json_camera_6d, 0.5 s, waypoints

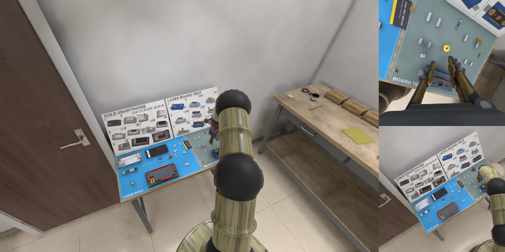R 167 97 1204, 2 52 85, 63 -67 39, 36. Camera 992, 0 -72 -70
{"arm": {"position": [0.167, 0.097, 1.204], "rotation": [-0.774, -0.535, 0.339, 0.633, -0.666, 0.394], "gripper": 0.036}}

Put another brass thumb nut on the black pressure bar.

{"arm": {"position": [0.155, 0.082, 1.264], "rotation": [-1.000, -0.012, 0.017, 0.020, -0.746, 0.666], "gripper": 0.037}}
